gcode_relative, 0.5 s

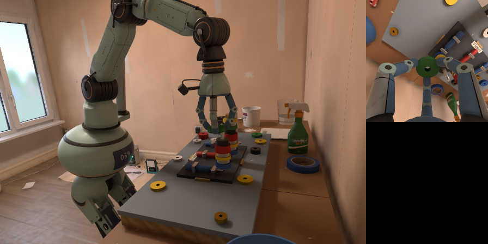R 533 -184 1006, 1 0 -100, -17 99 0, 43, tips 0 -29 146, 26 15 146, -25 14 146. Base. Camera 713 -818 1196, -39 88 -25, 92 38 -8

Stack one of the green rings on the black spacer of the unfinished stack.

G91 G1 X-3.5 Y64.5 Z13.5 A0.0 B0.0 C0.0 S28.1
